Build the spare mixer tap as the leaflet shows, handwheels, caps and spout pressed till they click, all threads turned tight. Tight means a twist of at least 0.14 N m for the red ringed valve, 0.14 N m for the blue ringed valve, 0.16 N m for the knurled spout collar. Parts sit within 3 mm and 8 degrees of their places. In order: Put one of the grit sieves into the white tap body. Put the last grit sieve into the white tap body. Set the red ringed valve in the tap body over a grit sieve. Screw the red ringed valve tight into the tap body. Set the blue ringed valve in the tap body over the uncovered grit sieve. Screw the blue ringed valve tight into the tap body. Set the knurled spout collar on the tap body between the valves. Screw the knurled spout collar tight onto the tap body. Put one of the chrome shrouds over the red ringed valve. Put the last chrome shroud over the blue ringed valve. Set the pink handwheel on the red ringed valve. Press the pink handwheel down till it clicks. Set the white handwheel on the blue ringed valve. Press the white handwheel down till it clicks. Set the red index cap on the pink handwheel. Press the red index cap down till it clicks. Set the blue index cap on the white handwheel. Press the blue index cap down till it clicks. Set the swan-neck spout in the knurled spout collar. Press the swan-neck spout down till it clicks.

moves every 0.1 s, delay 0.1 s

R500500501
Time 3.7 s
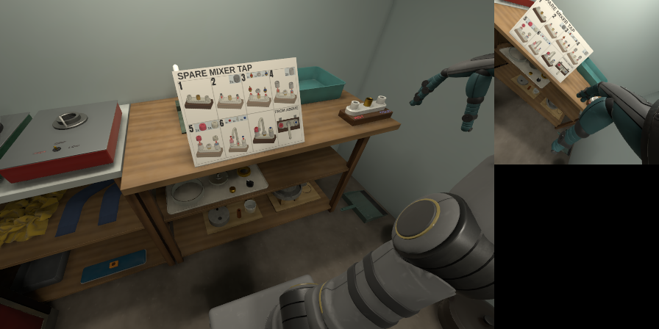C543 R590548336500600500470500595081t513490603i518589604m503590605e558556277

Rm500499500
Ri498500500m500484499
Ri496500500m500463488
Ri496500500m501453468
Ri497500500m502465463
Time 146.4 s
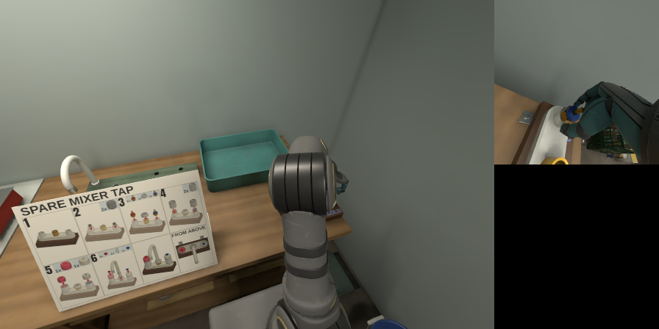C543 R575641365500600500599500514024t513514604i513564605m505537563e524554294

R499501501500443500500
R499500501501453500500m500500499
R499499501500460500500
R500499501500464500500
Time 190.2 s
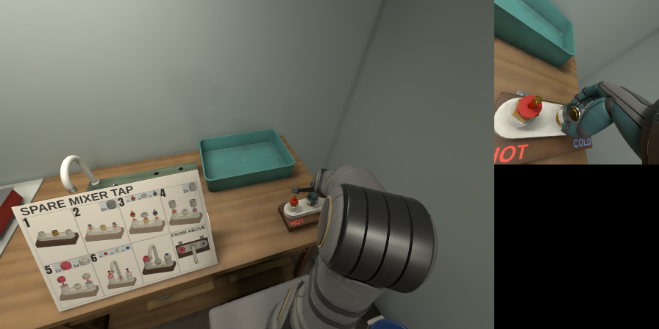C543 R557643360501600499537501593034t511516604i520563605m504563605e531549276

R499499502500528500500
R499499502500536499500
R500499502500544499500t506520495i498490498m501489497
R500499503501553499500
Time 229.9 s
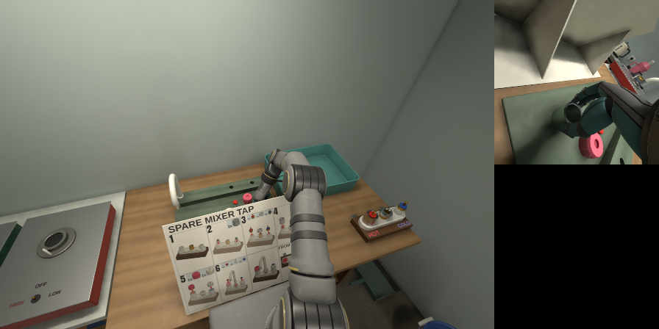C543 R515678376500600500429500429036t512515604i521564605m506565605e534591330

R500496500
R501489499500502500500
R506478497500506500500
R516466492500511500500
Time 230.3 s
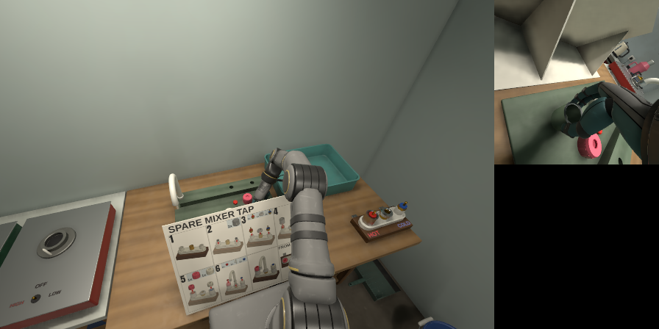C543 R516675376500600500428500431037t512515604i520564605m506565605e535589328

R529460488500517500500
R542459484499523500500e517458472
R551463483499528500500
R557468483499532500500
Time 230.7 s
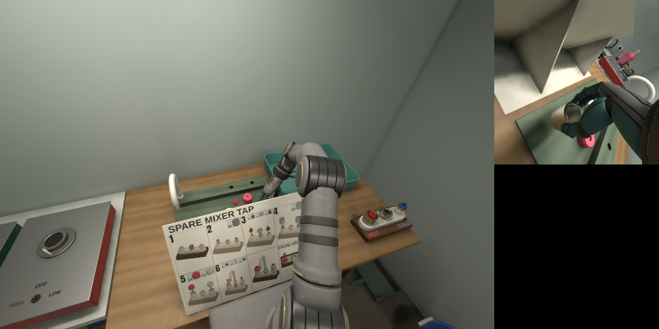C543 R527662371500600500413500450036t512515604i520564605m506565605e540576320

R561473485500534500500
R564476487500537500500
R565479489500539500500
R565481491499541500500
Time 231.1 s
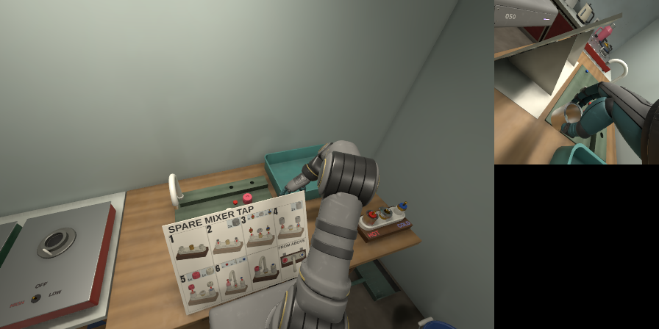C543 R548653367500600501400500490036t512515604i520564605m506565605e547567310

R566483492499542500500
R567485493500543500500t502513498
R568486495500544500500
R568488496500544500500
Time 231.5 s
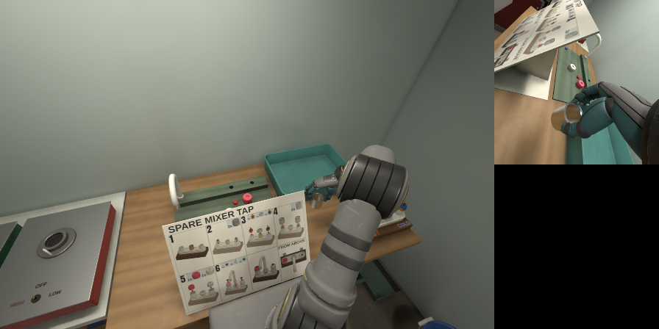C543 R571648364500600500408500539037t513515605i520564605m506565605e552564304

R568489497500544500500
R568490498500544499500
R568491499500544499500
R568492501500544499500
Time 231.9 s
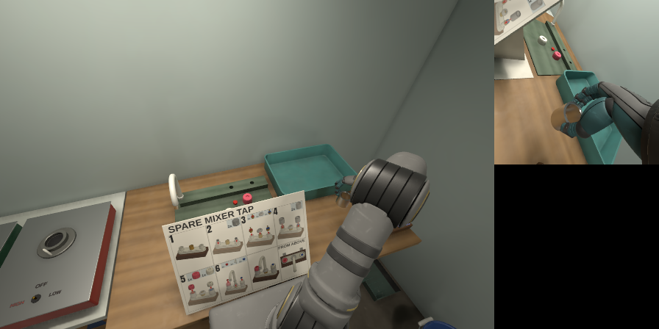C543 R594645363500600500439500580037t513515605i520564605m506564605e557564301

R568493502500543499500
R568495503500541500500
R568496504500539499500
R568498505500537499500
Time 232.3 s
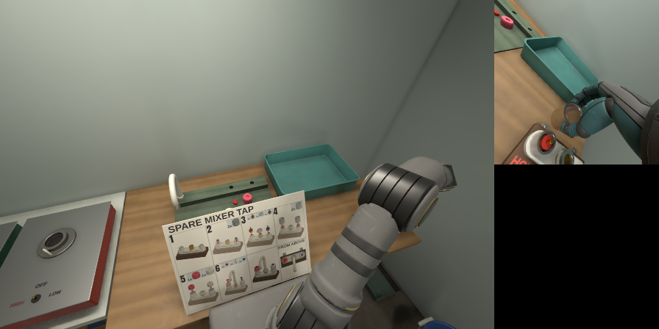C543 R617643364500600499484500599037t513515605i520564605m506564605e561568301

R568500507501534499500
R568503508501532499500
R564507509500528499500
R557511510500523499500
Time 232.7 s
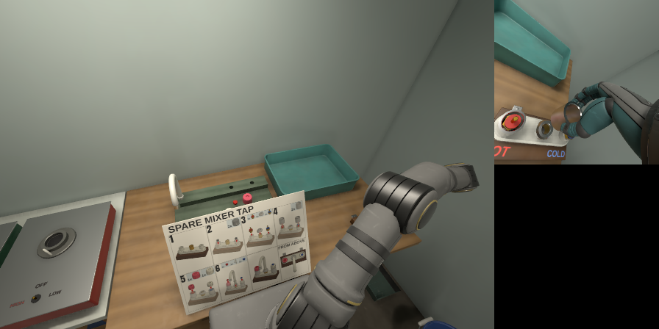C543 R640643366500600500522500598037t513515605i520564605m506564605e569578305

R543517509500517499500
R527523507500511499500
R514525505500506499500
R505522503
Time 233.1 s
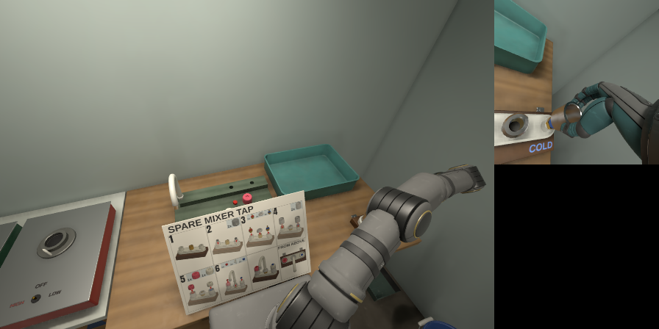C543 R651650368500600500538500593037t513515605i520564605m506564605e575590308

R501515502
R499508501
hold
hold
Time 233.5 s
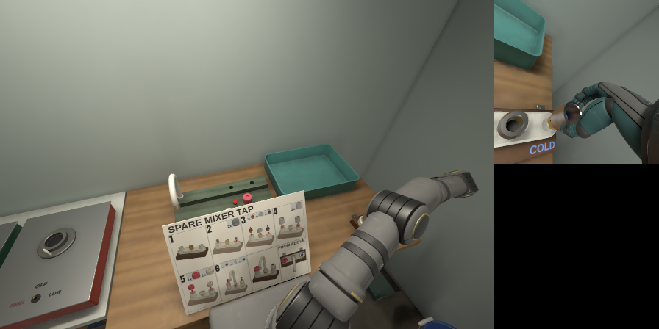C543 R652654368500600500538500592037t513515605i520564605m506564605e576591308

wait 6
R499501500
R499503500
R499504500t500513498m500495499
R499505500
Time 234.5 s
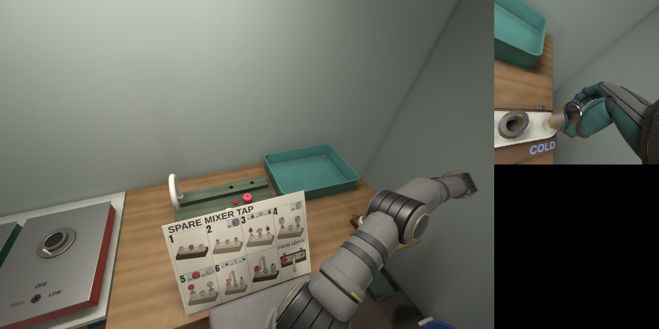C543 R652654368501600500538500592037t513515605i520564605m506564605e576591308

R500506500
R500507500
R500507500
R499506500
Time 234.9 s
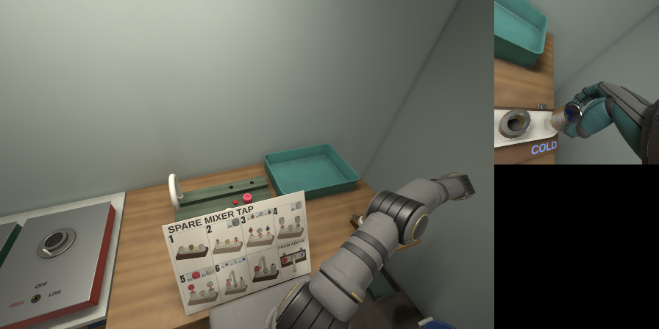C543 R652657368500600500538500592037t513515605i520564605m506565605e576592308

R499506500
R499506500
R499507500
R499507501
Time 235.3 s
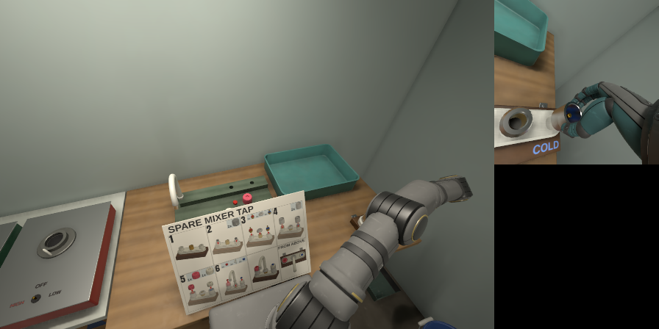C543 R652659368501600500538500592037t513515605i520564605m506565605e577593308

R499507501
R500506501e499505503
R500506500
R499506500
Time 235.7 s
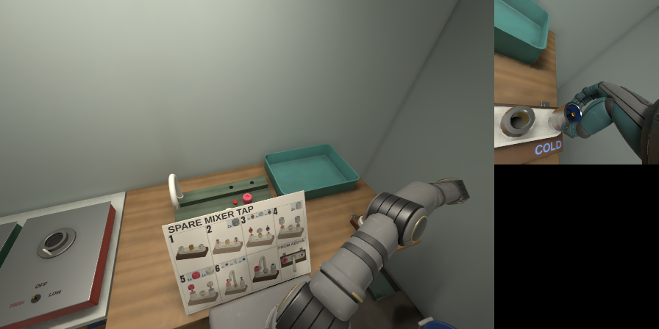C543 R652661368500600500538500592037t513515605i520564605m506565605e577595309

R499507500
R499507500
R500506501
R500506501
